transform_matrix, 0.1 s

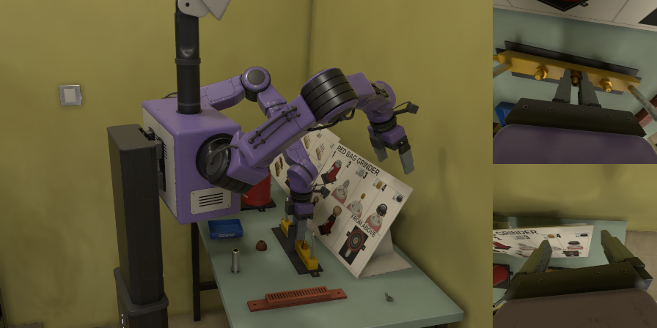R 568 -230 333, 44 1 -90, 3 -100 0, 94. L 384 -47 53, 0 0 -100, -16 -99 0, 18. Base. Camera -346 -1210 814, 40 84 -36, 91 -42 1
right matrix: 0.898 0.031 0.438 0.568 0.028 -1.000 0.013 -0.230 0.439 0.000 -0.899 0.333; gripper: 0.094
left matrix: 0.987 -0.162 0.003 0.384 -0.162 -0.987 0.004 -0.047 0.002 -0.005 -1.000 0.053; gripper: 0.018
base: 0.000 0.000 0.000

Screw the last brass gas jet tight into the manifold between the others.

right matrix: 0.898 0.031 0.439 0.567 0.028 -1.000 0.013 -0.230 0.440 0.001 -0.898 0.333
left matrix: 0.734 -0.680 -0.004 0.383 -0.680 -0.734 0.003 -0.046 -0.005 0.000 -1.000 0.052; gripper: 0.000
